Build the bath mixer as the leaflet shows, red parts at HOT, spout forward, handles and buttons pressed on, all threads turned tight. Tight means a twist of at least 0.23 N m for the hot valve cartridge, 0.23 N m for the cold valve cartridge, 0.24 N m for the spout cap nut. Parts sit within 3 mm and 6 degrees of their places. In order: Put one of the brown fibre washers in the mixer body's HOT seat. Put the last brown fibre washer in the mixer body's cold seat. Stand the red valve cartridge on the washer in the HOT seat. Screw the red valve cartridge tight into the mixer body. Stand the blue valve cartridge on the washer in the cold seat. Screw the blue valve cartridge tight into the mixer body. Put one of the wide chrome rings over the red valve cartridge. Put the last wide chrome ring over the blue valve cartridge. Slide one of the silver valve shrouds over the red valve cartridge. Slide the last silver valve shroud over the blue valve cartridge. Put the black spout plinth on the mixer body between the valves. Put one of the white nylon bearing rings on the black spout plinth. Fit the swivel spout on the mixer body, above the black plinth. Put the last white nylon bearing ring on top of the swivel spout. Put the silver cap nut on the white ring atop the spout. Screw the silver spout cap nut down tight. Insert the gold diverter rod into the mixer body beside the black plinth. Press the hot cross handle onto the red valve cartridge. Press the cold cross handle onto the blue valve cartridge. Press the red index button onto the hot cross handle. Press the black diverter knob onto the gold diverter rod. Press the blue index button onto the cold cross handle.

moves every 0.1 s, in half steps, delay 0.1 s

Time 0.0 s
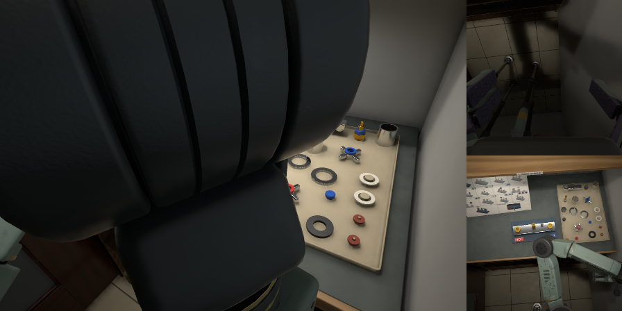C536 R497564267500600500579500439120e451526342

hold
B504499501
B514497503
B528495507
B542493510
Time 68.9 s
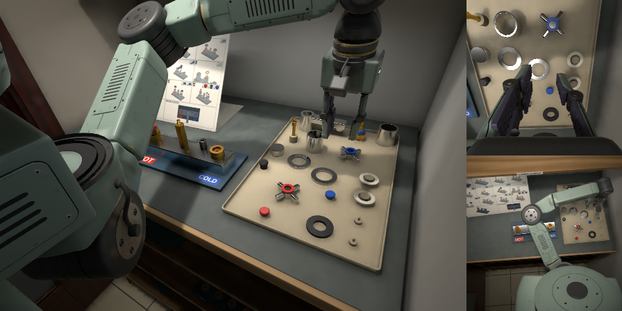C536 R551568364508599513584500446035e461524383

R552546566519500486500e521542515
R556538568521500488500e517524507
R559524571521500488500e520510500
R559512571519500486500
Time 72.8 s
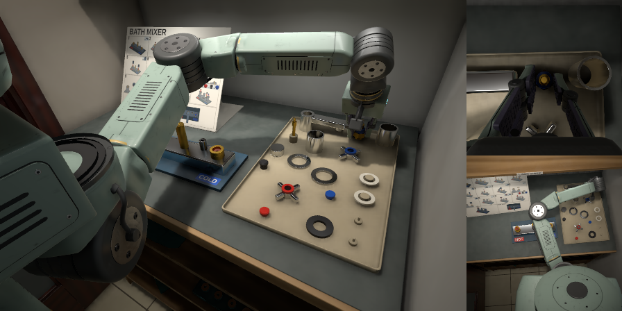C536 R575587395525588540585500447025e471535386

R494442499
R483448497
R471464494
R449476487e455492505
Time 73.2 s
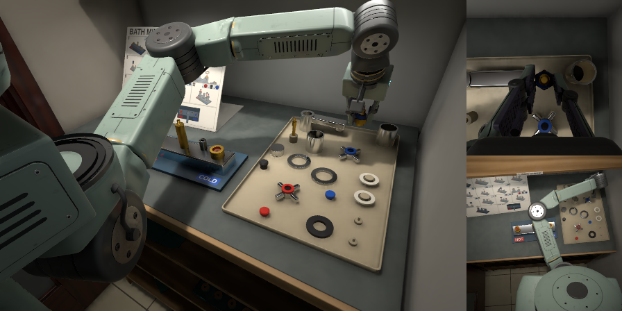C536 R572577394525588540585500447025e468530385

R428484483
R412488480
R401490475e413508509
R396490476e414528510
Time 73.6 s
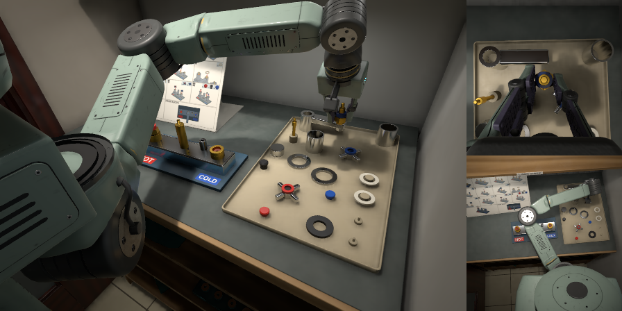C536 R554574389526588540585499447025e451530386

R394492475e409526504
R392490477500500503500
R395488474500502503500
R395490474
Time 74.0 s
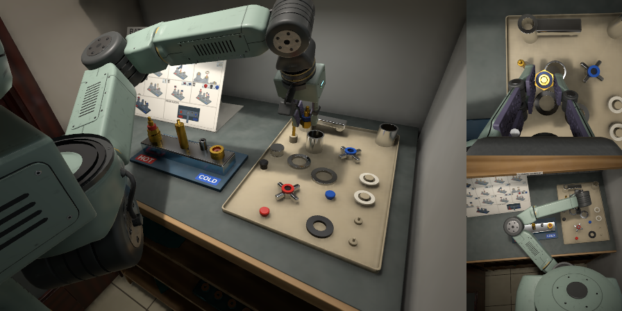C536 R532571384526588540584500446025e431533386

R394490475e396502469
R394490475e396504462
R395490474e398514458
R396490476
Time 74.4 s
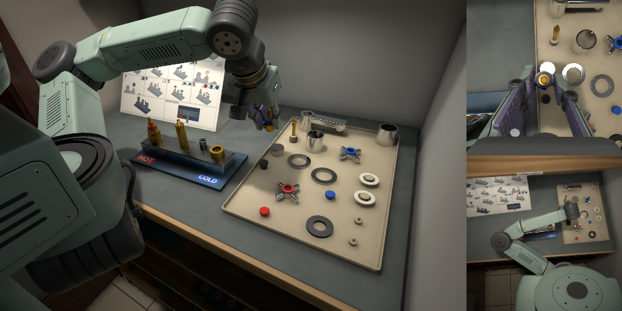C536 R509569379526588540584500446025e409535378

R399490476
R408492478
R422494480
R438502486
